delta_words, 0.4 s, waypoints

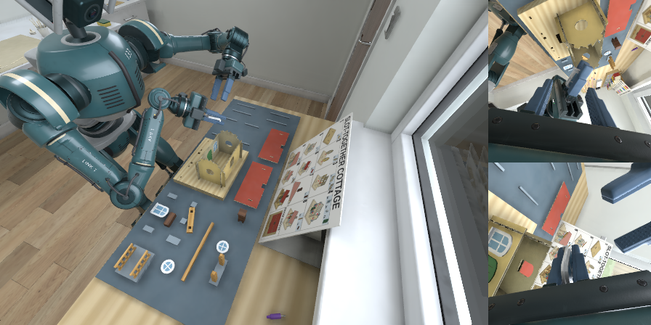R -56 485 605, 88 46 16, 34 -81 47, 9. L -67 434 668, -28 66 -70, 63 -42 -66, 54. Base. Camera 679, 4 76 65, 100 -5 0

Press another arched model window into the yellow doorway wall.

R left 15 down 5 away 19 tipnear 12 ccw 14 tipleft 12 close 2 L near 2 tipaway 1 ccw 1 B500500500
